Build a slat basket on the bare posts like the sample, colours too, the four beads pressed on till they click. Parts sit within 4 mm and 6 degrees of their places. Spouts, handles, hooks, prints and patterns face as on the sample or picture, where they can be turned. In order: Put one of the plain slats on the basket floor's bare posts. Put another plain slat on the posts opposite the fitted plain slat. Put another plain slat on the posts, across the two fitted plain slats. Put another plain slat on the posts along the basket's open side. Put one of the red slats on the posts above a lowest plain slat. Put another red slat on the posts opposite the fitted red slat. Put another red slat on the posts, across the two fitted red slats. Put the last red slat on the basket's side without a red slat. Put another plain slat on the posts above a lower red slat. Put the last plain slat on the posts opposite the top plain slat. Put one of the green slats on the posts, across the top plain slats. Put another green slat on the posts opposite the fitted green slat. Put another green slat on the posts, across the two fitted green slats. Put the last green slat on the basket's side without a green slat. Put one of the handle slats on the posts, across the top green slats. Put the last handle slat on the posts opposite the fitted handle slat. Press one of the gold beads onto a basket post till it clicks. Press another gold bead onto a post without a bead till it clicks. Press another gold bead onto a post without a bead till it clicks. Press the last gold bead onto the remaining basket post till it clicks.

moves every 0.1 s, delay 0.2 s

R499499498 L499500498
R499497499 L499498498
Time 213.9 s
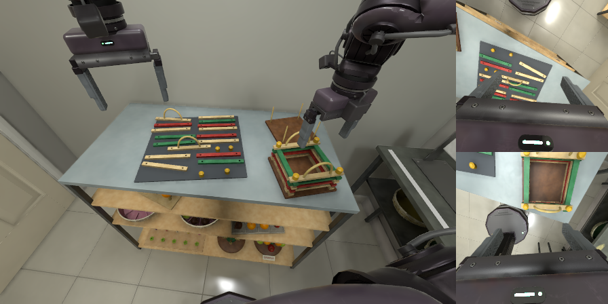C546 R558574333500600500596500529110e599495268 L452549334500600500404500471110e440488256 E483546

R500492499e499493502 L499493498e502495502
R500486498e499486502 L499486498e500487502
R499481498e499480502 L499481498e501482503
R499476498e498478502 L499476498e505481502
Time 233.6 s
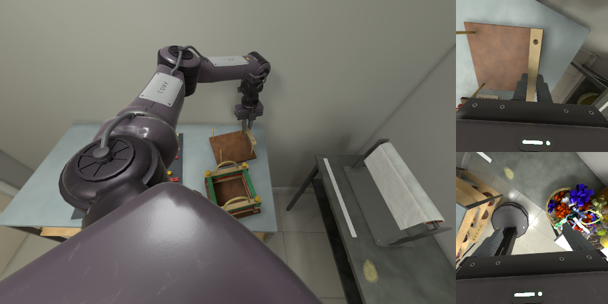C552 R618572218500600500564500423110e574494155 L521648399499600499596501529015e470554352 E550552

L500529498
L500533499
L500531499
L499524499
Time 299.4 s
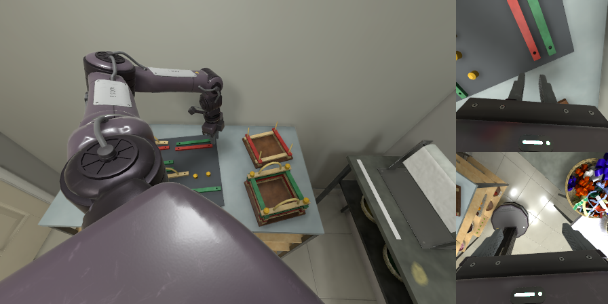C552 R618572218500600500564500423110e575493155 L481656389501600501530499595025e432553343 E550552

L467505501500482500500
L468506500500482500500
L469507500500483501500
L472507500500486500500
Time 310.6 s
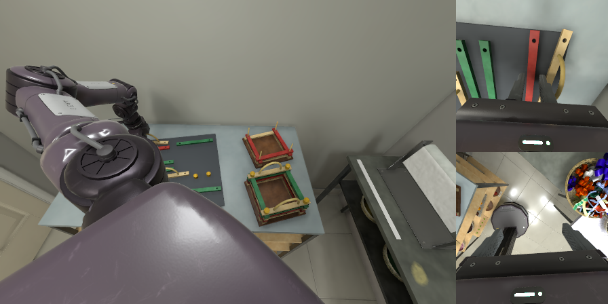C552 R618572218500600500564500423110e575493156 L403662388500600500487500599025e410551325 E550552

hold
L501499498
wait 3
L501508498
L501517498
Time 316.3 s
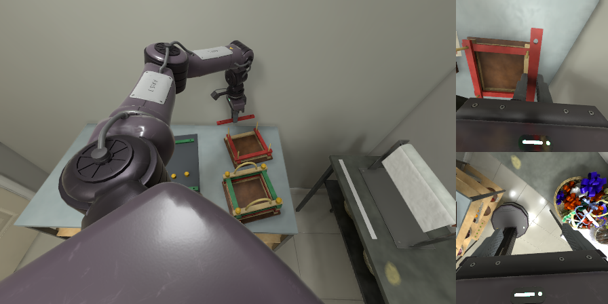C552 R617573218499600500564501423110e572493155 L505642408499600500472500596015e461552352 E550552

hold
hold
hold
hold
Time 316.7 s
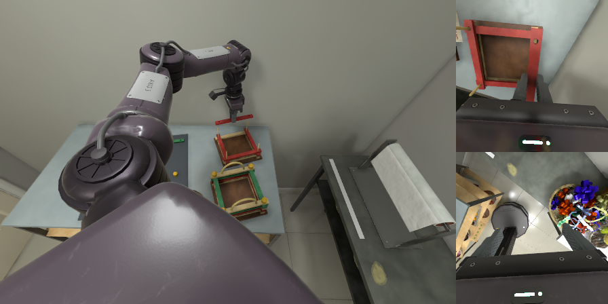C552 R617572218500600500564500423110e573494154 L505641408500600500472500596015e460551352 E550552

hold
hold
hold
hold
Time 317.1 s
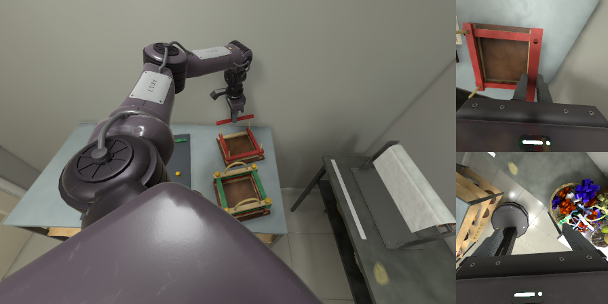C552 R618572218500600500564500423110e574493155 L506642408500600500472500596015e463552352 E550552

hold
hold
L500505499
L501510499
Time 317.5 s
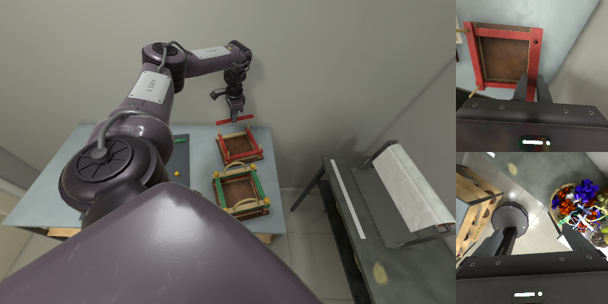C552 R618572218500600500564500423110e575494155 L506641408500600500472500596015e463552352 E550552

L500509498
L500505498
hold
hold
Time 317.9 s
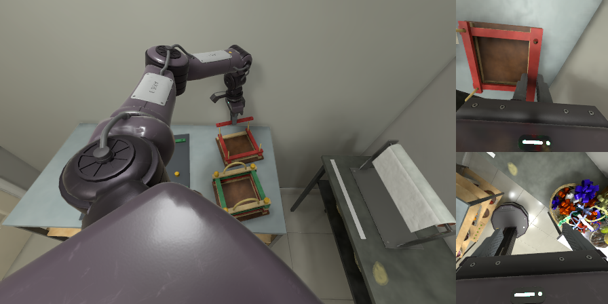C552 R618572218500600500564500423110e574493155 L506645408500600500472500596015e463553352 E550552

hold
hold
L499502498
L498505497
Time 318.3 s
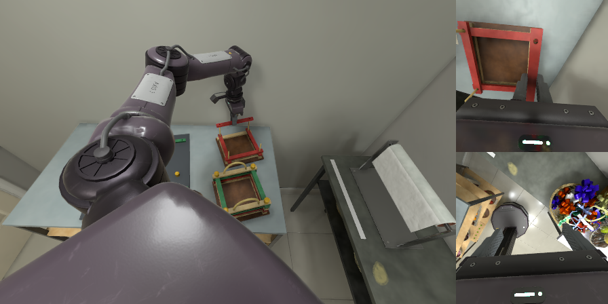C552 R618572218500600500564500423110e575494155 L506645408500600500472500596015e464553352 E550552

L498507498
L499508499
L500515498
L500524499
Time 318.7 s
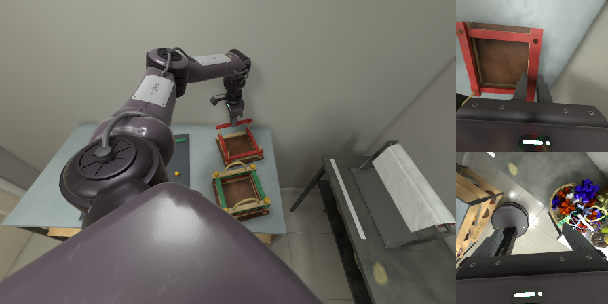C552 R618572218500600500564500423110e574493155 L505649408500600500471500596015e464555352 E550552

L500527499
L500525499
L499517498
L499507498500500499510
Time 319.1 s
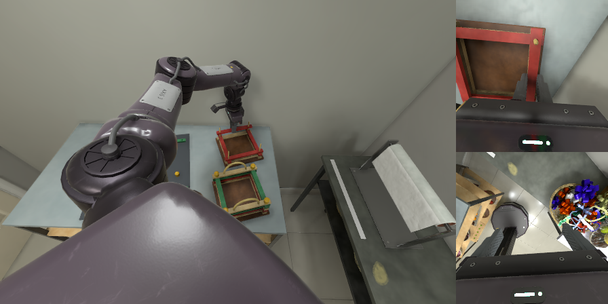C552 R618572218500600500564500423110e574493155 L506660408500600500472500596015e468561351 E550552

hold
hold
hold
L500500499
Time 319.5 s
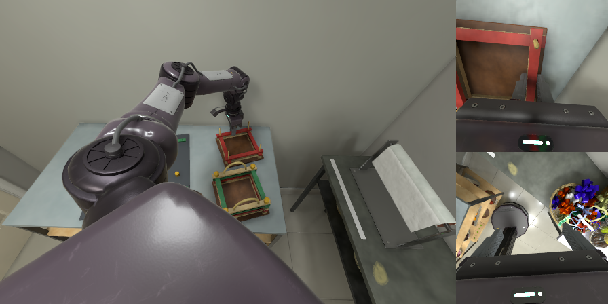C552 R618572218500600500564500423110e574494155 L505662408501600500472500596025e468562351 E550552

hold
hold
L499498498
hold
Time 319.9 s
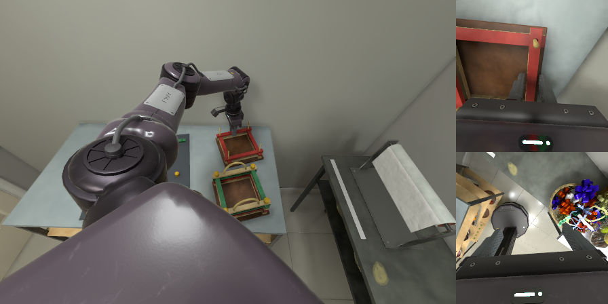C552 R618572218500600500564500423110e574493155 L505663408500600500472500596025e468562351 E550552

L500497498
L500490498
L499480498
L496466496
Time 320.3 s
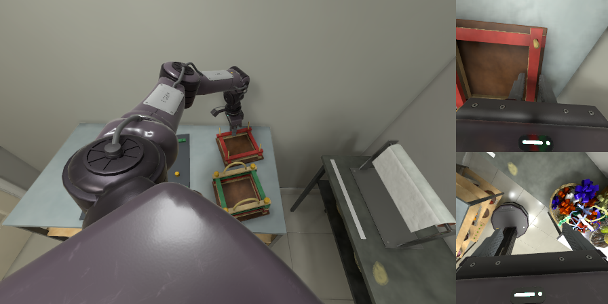C552 R618572218500600500564500423110e574493155 L506661408500600500472500596025e467561351 E550552

L490456493501501500500
L477462484500503500500
L465475475500503501500e453485492
L458488471500503501500
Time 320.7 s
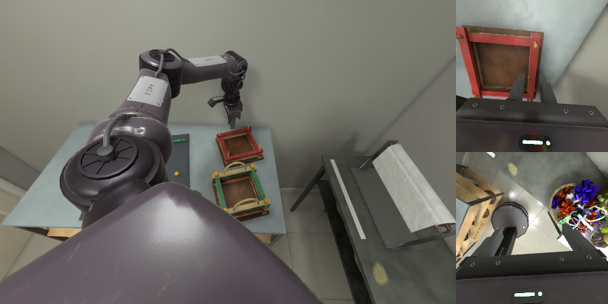C552 R617572218500600500564500423110e574494155 L500645405501600500474500596025e454553351 E550552

L456498470499504500500
L456502469499504500500
L457502469500504500500
L456502469500504500500
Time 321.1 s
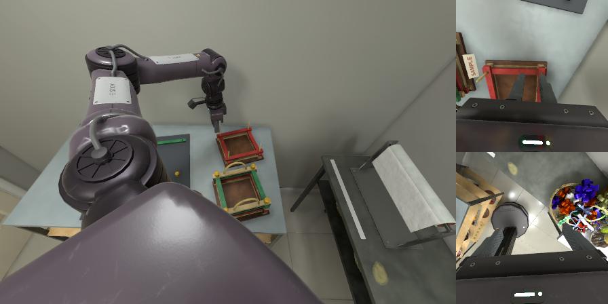C552 R618572218500600500564500423110e575494155 L482643392500600500479500598025e432551343 E550552

L456503469500503500500
L456503469499503500500e466500468
L456502469499504500500e468500466
L457502470500504500500e470500464
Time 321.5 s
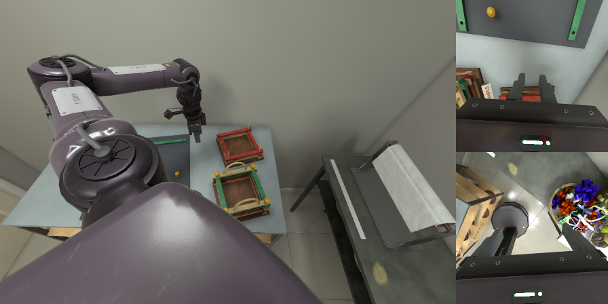C552 R618572218500600500564500423110e575493156 L462644379500600500484500599025e413550329 E550552

L457502470500504500500e474498462
L456502469500503500500e475498460
L456503469500503500500
L456503469500504500500
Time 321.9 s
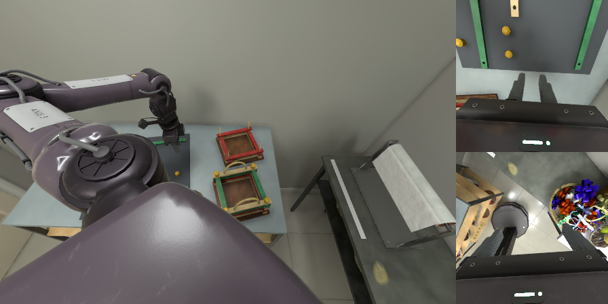C552 R618572219500600500564500423110e575493156 L443646365500600500490500599025e401550311 E550552

L455502469500504500500e486491458
L456502470500504500500e489492459
L457503470500504500500e493493462
L457504470500503500500e495490462
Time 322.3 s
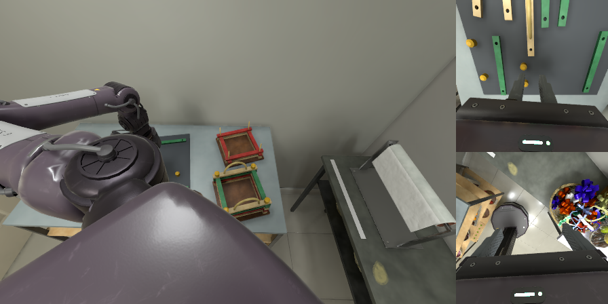C552 R618572219500600500564500423110e576493156 L423647352500600500496500600025e394546292 E550552

L456505469500503500500e499483470
L456506470500503500500e503469482
L457508470500504500500e506464493
L457510470500504501500e507468500
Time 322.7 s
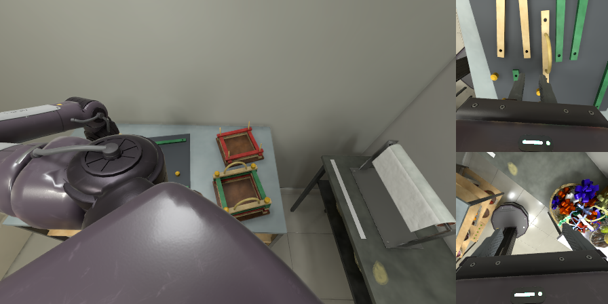C552 R618572219500600500564500423110e576493157 L404650339501600500501500600025e394537280 E550552

L458513471500503500500e507475508
L463518475500502500500e505486514
L471521481501502500500e503495518
L483519488e502500519
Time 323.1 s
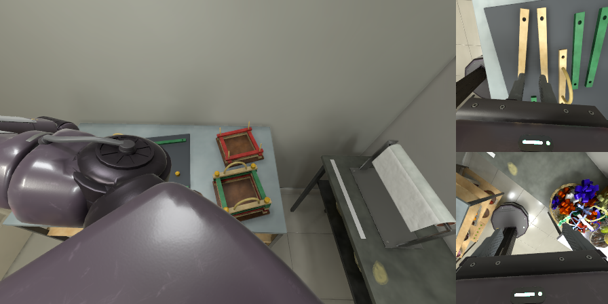C552 R618572219500600500564500423110e576493157 L386656327500600500506500600025e396527283 E550552

L492514494e501503515
L498507498500500501500e501501509
Le500501503
hold
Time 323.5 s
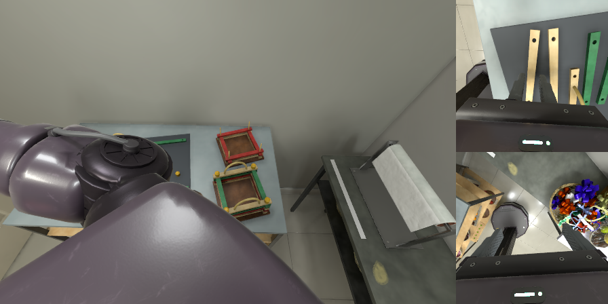C552 R618572219500600500564500423110e576493156 L381663324500600500508500600025e397527289 E550552

hold
L501508499
L501518498
L500519498
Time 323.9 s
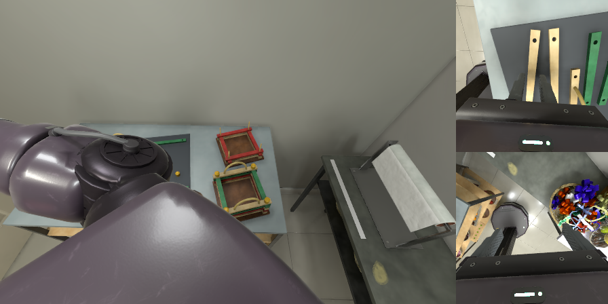C552 R618572219500600500564500423110e576493157 L381664324500600500507500600025e397529290 E550552

L500514499
L500507499500499500500
hold
hold
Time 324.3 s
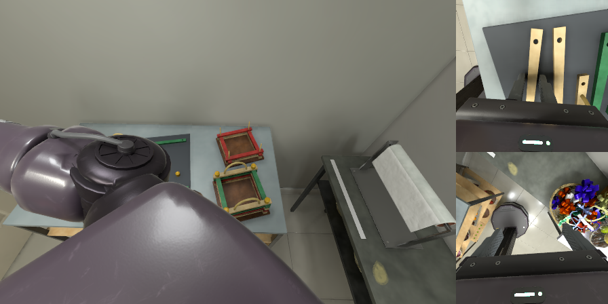C552 R618572219500600500564500423110e576493156 L381671324500600500507500600025e396534292 E550552

L500499499500500500474
hold
hold
hold
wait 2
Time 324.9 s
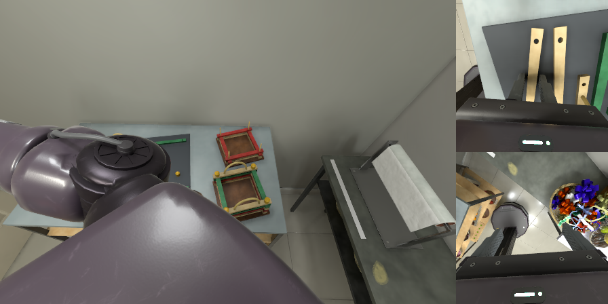C552 R618572219500600500564500423110e576493156 L381671324500600500507500600025e396534292 E550552

hold
hold
L500491499
L501480500500501500500
L508468503500503500500
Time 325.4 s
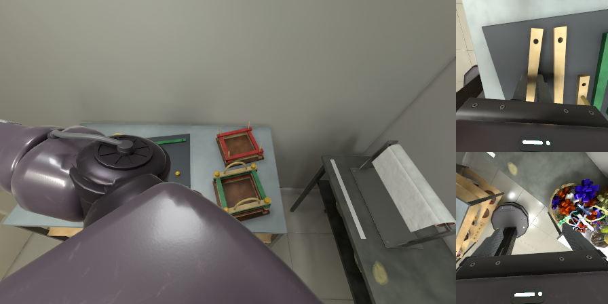C552 R618572219500600500564500423110e576493156 L381670324500600500507500600015e396533291 E550552

L517460507500505500500e513463500
L529462513500508499500e515466505
L539470518500511499500
L543478521500512500500
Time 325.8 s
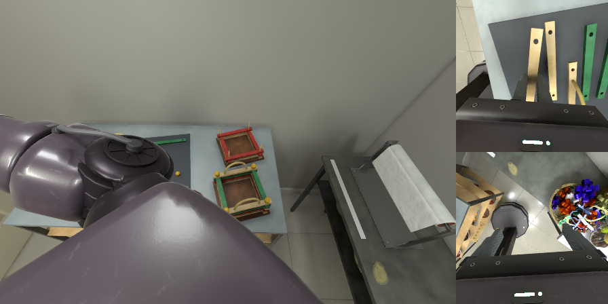C552 R618572219500600500564500423110e576493157 L386656326500600500513500599015e401519291 E550552

L544483521500511500500
L546487522500511499500
L546490522500511499500e503501514
L547492522500511500500e502506517
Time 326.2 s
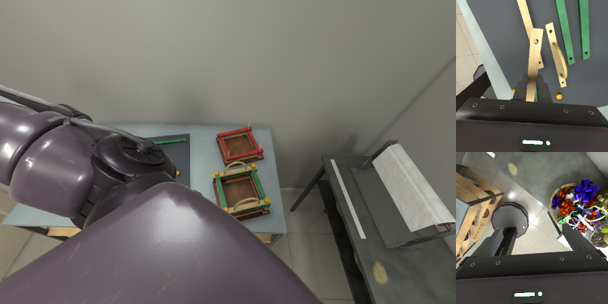C552 R618572219500600500564500423110e575493156 L406646336500600500530500595015e404513295 E550552

L547493522500511500500e502508520
L546495522500512500500
L547496523500512500500
L547497523501511499500
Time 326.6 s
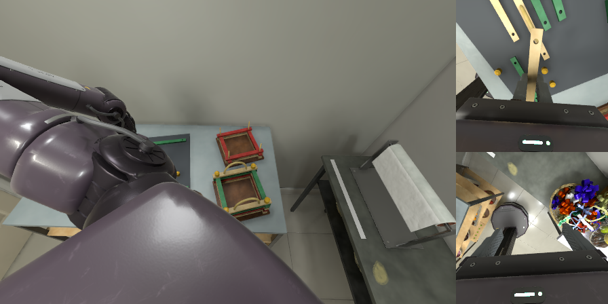C552 R618572219500600500564500423110e575493156 L427643346500600500546500589015e406517304 E550552

L547498523501511499500
L547498522500511500500
L547498522500511500500
L547499522500511500500
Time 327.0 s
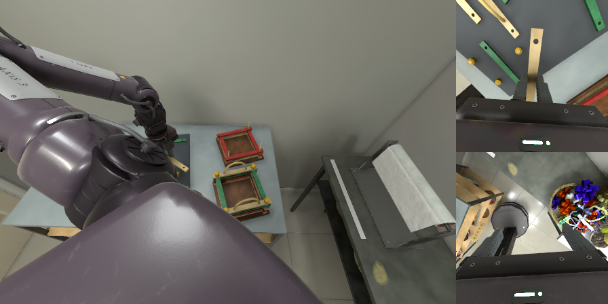C552 R618572219500600500564500423110e575493156 L448642357501600500561500579015e409525318 E550552

L547499523500511500500
L547499523501511500500
L547500522501511500500
L547500522500512500500
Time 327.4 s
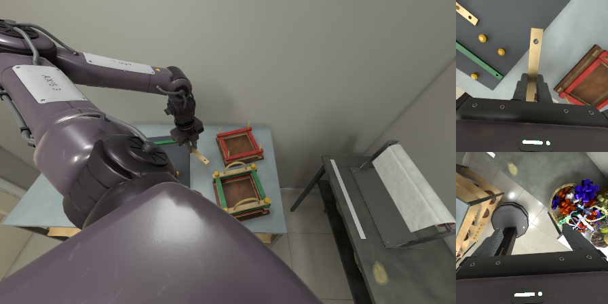C552 R618572219500600500564500423110e575493156 L469642368501600499574500568015e416540331 E550552

L546499521500511500500
L540499519501509500500e535533520
L535500516501508500500e534518517
L534499515501509500500e536506517
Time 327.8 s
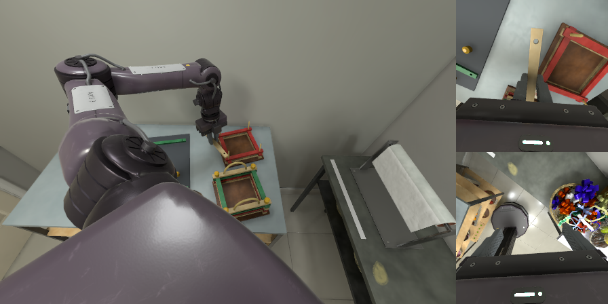C552 R618572218500600500564500423110e575493155 L489642378501600499584500554015e430558342 E550552

L539499518500510500500e543502517
L545499521500510500500e552499517
L548500522501511500500e556496514
L547500522501510499500e557492510
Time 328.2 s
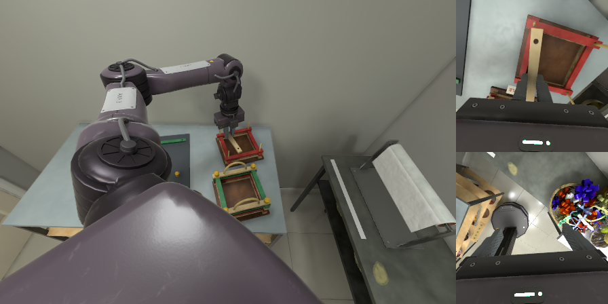C552 R618572218500600500564500423110e575493155 L506642386500600499591500541015e449560349 E550552

L542500520501507499500e557492506
L534501517501504500500e553494500
L520505510e536497497
L508506504e519500497
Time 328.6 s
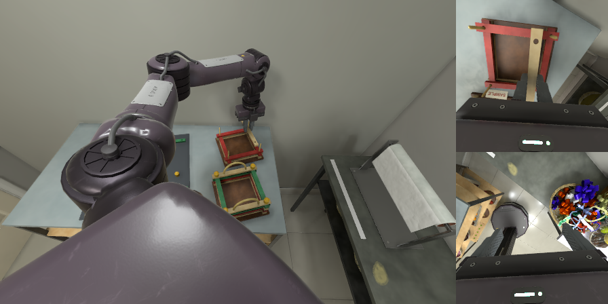C552 R618572218500600500564500423110e574493155 L526643396500600499596500529015e472556351 E550552

L501504500
hold
hold
hold
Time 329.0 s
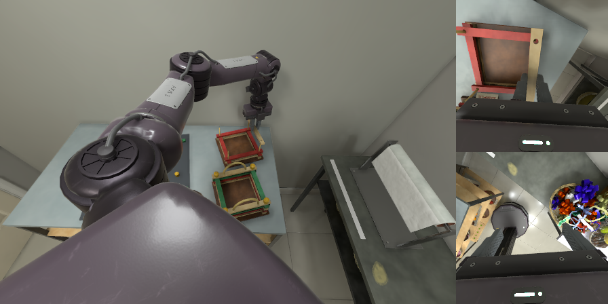C552 R617572218500600500564500423110e574494155 L530646398500600500596500528015e476557351 E550552

L499502499
L499506499501500500500
L498507498e503500500
L498508498e504499499
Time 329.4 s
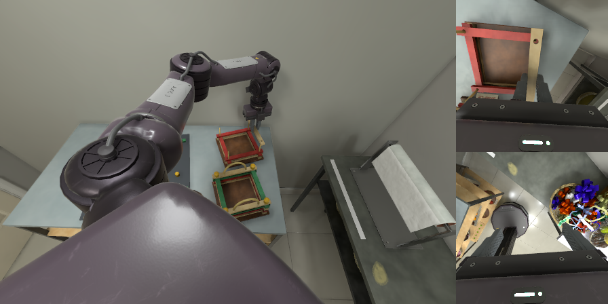C552 R618572218500600500564500423110e574494155 L530647398500600500596500528015e476557351 E550552

L499513499e508504498
L500519499
L500522498
L500520499
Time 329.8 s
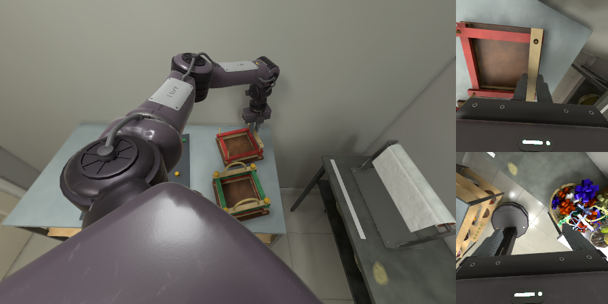C552 R618572218500600500564500423110e574494155 L529652398500600500596500529015e478558351 E550552

L499513499
L499506498500500499510
L499502498
hold
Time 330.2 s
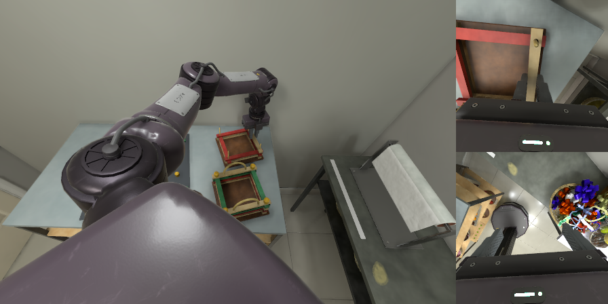C552 R618572218500600500564500423110e574494155 L529660398500600500596500528015e480562350 E550552

hold
hold
hold
hold
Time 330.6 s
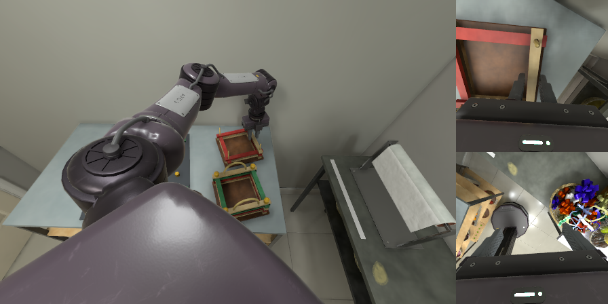C552 R618572218500600500564500423110e574494155 L530660398501600500596499528025e480562350 E550552

hold
hold
hold
L498499499
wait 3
